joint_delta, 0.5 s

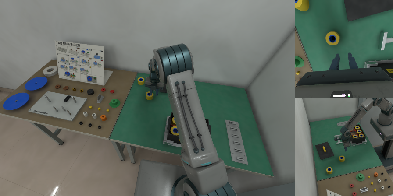R joints -30 48 -12 86 12 47 17, 602 218 907, 0 0 -100, -6 -100 0, 27. Torso joints 563. Base. Camera 0 163 1571, 64 11 -76, 17 -99 0

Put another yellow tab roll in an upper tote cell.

R490614504311502570542500
